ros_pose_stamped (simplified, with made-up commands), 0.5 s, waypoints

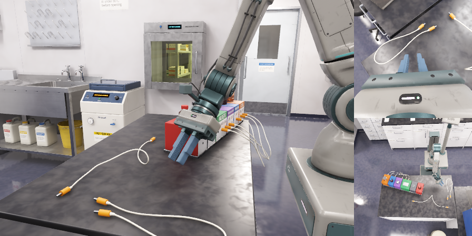R 460 106 961, 38 53 -76, 81 -58 0, 22. Base. Camera 319 667 1203, 24 -94 -24, -97 -25 1
pose: {position: {x: 0.4601, y: 0.1058, z: 0.9610}, orientation: {x: -0.834, y: -0.429, z: -0.310, w: 0.157}}
gripper: {position: 0.0218}
base: {forward: 0.0000, left: 0.0000, turn_left: 0.000}

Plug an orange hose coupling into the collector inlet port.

pose: {position: {x: 0.5232, y: 0.0287, z: 0.9702}, orientation: {x: -0.938, y: -0.162, z: -0.301, w: 0.057}}
gripper: {position: 0.0318}
base: {forward: -0.0001, left: 0.0000, turn_left: 0.000}
